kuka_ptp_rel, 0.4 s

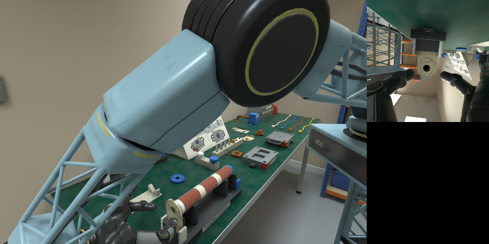R joints -32 74 -21 73 -15 103 58, 618 68 108, -66 -71 -23, 74 -67 -5, 60, tips 0 -43 168, 30 122 159, 0 40 169, -30 123 158. Torso joints 548. Base. Camera 542 486 482, 4 -96 -28, -100 -4 0

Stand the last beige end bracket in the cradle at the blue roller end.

PTP_REL {A1 6.98, A2 -5.83, A3 0.21, A4 2.47, A5 0.18, A6 -2.11, A7 -8.44}
GRIP(60.2)
SET_middle({middle_x 0.0, middle_y 1.0, middle_z -0.6})
